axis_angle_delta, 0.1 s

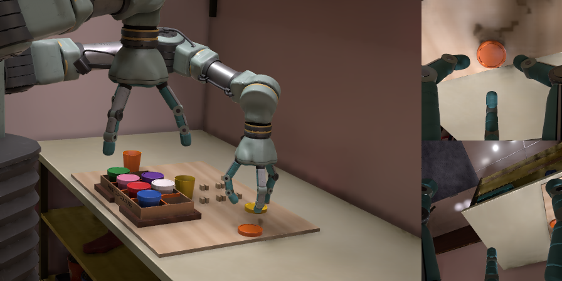R 449 57 311, 0 0 -100, 0 100 0, 142, tips 0 -82 147, 71 41 147, -71 41 147. L 504 483 86, 0 0 -100, 39 92 0, 65, tips 0 40 146, 35 -20 146, -35 -20 146. Base. Camera 1019 -913 598, -40 88 -25, 90 42 6

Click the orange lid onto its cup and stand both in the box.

right position: 0.0 0.0 0.0
left position: 0.0 0.1 -2.7; gripper: 6.5; thumb: 0.0 0.0 0.0; index: -0.1 0.0 0.0; middle: 0.0 0.0 0.0
base: 0.0 0.0 0.0
